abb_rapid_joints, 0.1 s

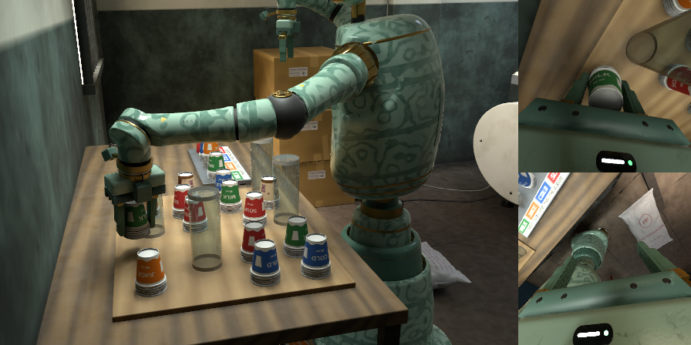R joints 146 63 -103 126 -100 125 -160, 350 -263 327, 0 0 -100, 0 -100 0, 110. L joints 65 73 -54 59 119 -98 -28, 480 626 74, 13 -10 -99, -63 -77 0, 56. Torso joints 271. Base. Camera -35 1534 519, 25 -92 -31, -97 -26 -2
T_ROB_R: MoveAbsJ [146.3,62.6,-102.8,126.1,-100.4,125.4,-159.7], vmax, fine, tool0;
T_ROB_R: g_MoveTo 110.0;
T_ROB_L: MoveAbsJ [65.2,73.2,-53.6,58.6,118.6,-98.0,-27.8], vmax, fine, tool0;
T_ROB_L: g_MoveTo 55.6;
Set_torso [271.0];
Set_base [0.0,0.0,0.0];

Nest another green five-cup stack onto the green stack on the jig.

T_ROB_L: MoveAbsJ [71.2,74.8,-52.3,61.9,121.6,-108.2,-20.4], vmax, fine, tool0;
T_ROB_L: g_MoveTo 52.7;
Set_base [0.2,-0.2,0.0];
